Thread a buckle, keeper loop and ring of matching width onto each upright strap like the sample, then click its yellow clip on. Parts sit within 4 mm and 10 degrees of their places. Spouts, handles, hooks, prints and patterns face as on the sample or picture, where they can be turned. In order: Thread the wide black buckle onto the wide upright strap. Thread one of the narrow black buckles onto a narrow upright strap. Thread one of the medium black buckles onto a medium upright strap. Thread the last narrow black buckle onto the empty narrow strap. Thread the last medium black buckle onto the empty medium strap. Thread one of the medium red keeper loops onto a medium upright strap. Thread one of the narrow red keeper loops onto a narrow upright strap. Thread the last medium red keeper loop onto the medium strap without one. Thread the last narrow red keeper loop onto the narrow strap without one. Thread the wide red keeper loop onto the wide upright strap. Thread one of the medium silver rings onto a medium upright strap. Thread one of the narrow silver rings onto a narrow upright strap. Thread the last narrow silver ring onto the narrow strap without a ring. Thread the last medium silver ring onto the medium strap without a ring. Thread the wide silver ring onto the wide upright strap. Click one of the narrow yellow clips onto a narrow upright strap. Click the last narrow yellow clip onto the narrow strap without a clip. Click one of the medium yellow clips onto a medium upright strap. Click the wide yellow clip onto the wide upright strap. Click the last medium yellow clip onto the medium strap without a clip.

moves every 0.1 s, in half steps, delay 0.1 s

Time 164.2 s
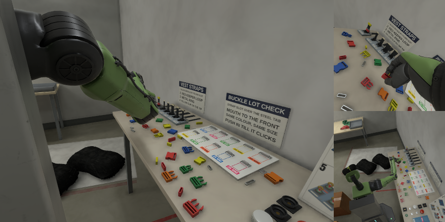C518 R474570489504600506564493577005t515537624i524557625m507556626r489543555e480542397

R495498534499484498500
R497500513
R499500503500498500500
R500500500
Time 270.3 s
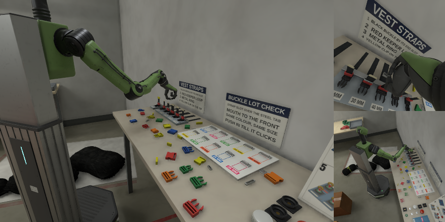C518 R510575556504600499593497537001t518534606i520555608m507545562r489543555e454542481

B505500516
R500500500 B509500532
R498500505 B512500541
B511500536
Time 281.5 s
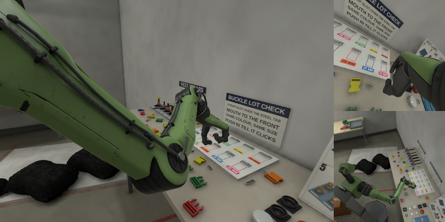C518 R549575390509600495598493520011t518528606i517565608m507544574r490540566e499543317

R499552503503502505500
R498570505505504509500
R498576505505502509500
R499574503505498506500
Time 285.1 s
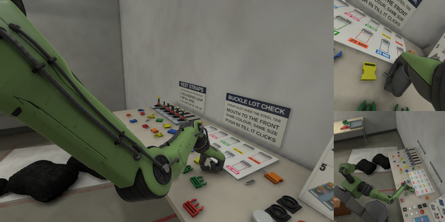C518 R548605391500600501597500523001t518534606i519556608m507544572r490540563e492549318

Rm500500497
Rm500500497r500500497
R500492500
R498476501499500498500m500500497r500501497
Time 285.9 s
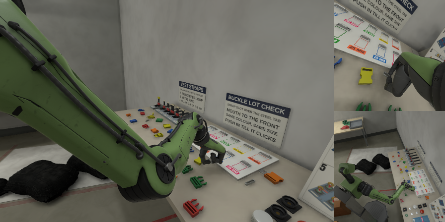C518 R548595392502600500597498522000t518534606i519556608m507544565r490541557e494548317

R543412545
R552438554498498501500
R546464551502498504500r499501499
R533482539502498504500
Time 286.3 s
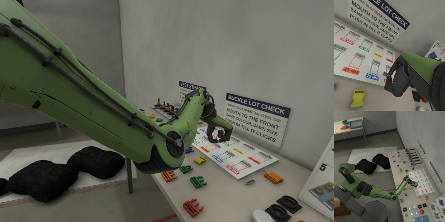C518 R557577401504600497597496523001t518534606i519556608m507545563r490542556e498540330

R520492521501498502500
R506496508
hold
hold
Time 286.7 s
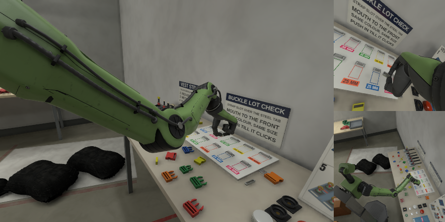C518 R561574407502600498597499524001t518534606i519556608m507545563r489543555e499535337

hold
B503500502
R500500500 B511500506
B523500512
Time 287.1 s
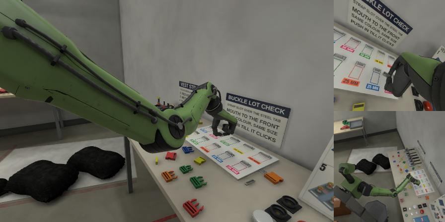C518 R561574407502600498597498524001t518534606i519556608m507545563r489543555e499535338

B535500517
B545501522
B553501528
R497500504 B558501531
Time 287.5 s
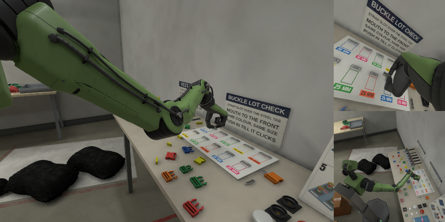C518 R558574430502600499595498530001t518534606i519556608m507545563r489543555e500535357

B562502533
B563502535
B562502533
R500500500 B558501532
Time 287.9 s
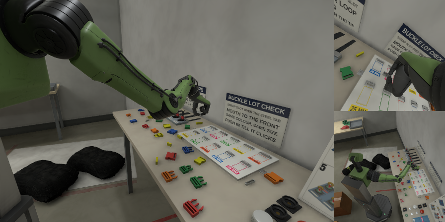C518 R548574473502600499592498540001t518534606i519556608m507545563r489543555e498535394

B552501529
B545501526
B535501520
B524500513
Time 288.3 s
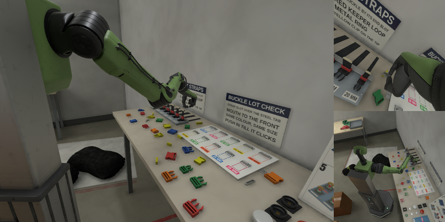C518 R536575509502600499588498548001t518534606i519556608m507545563r489543555e494535426

R502498495502500499500 B512500506
hold
hold
hold
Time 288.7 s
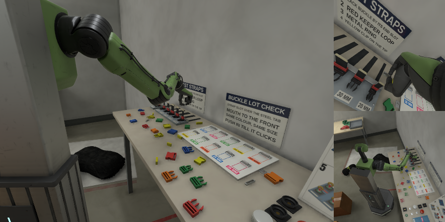C518 R533575519503600499587498550001t518534606i519556608m507545563r489543555e492536434

hold
hold
hold
R499498498
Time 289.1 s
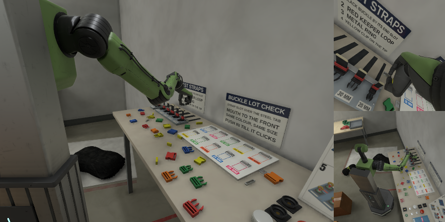C518 R533575519503600499587498550001t518534606i519556608m507545563r489543555e492536434

hold
hold
R500502500
R496510493
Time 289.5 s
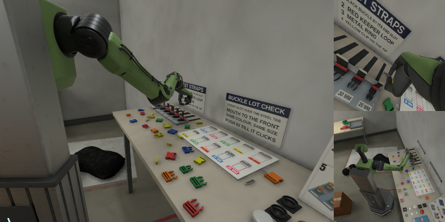C518 R532575519503600500587498550001t518534606i519556608m507545563r489543555e492536434

R493518486502502499500
R493522486504504500500
R495522489
R497514495503502501500
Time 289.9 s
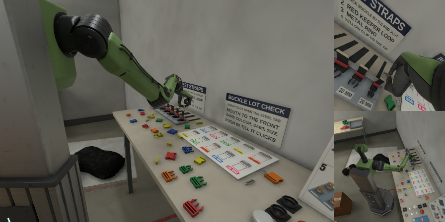C518 R531578517503600501587497549001t518534606i519556608m507545563r489543555e492538431

hold
hold
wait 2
R498504501498498501500
R499508503497496499500
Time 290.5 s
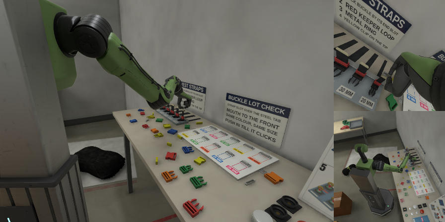C518 R531580516503600502588497548001t518534606i519556608m507545563r489543555e492539430

R501508502
R501508502500498500500
R501512502
R500514500
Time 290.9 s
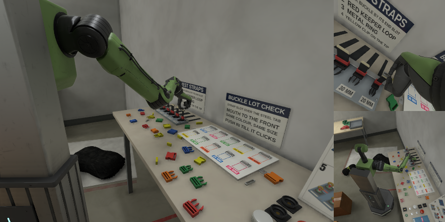C518 R531582516503600501587497550001t518534606i519556608m507545563r489543555e492539431

R498522501498500501500
R500530500499500503500
R500536500
R500538500501500502500
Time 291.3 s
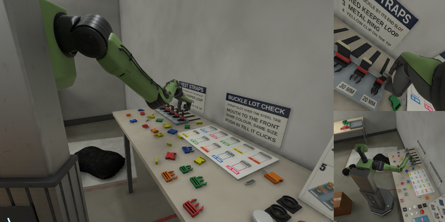C518 R531586516501600501587498550001t517534606i519556608m507545563r489543555e490539431

R500532500499500503500
R500522500
R498512501
R499504498500500500500
